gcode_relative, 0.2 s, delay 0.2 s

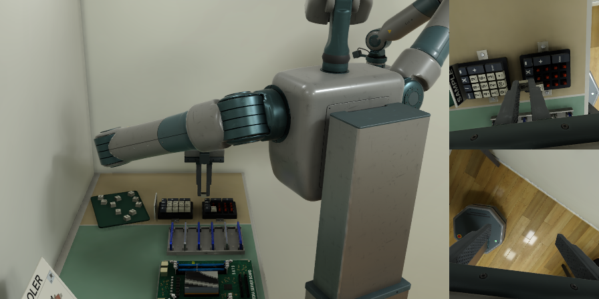R 393 -457 322, 0 0 -100, 0 -100 0, 128. L 518 123 82, 1 1 -100, -40 -91 -1, 18. Base. Camera -914 805 889, 82 -43 -38, -46 -89 2

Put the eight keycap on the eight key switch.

T2 G91 G1 X-0.6 Y-0.9 Z-1.7 A0.0 B0.0 C0.0 S15.0
